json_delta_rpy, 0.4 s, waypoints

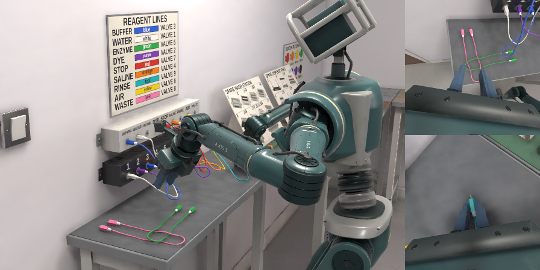R 451 -313 869, 44 -32 -84, -60 -80 0, 14. L 369 397 1039, 55 -20 -81, -33 -94 1, 30. Base. Camera -285 1499 1516, 43 -86 -26, -90 -45 1

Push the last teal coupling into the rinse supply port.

{"right": {"position": {"x": -21.5, "y": 30.0, "z": 25.8}, "grip": 0.00}, "left": {"position": {"x": -0.1, "y": 0.0, "z": 0.0}}}
